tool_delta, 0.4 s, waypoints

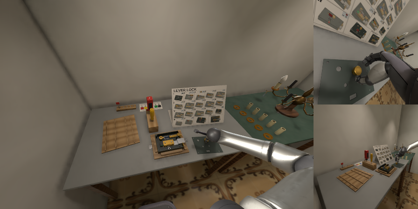R 339 641 359, 0 100 0, 66 1 75, 40, tips 12 13 105, 20 66 105, 5 66 105, -8 34 55. Base. Camera 1512, 0 68 73, 100 0 0

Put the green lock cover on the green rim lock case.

R501501535499500499499t500501500i500500500m500500501r500500500 B500500500
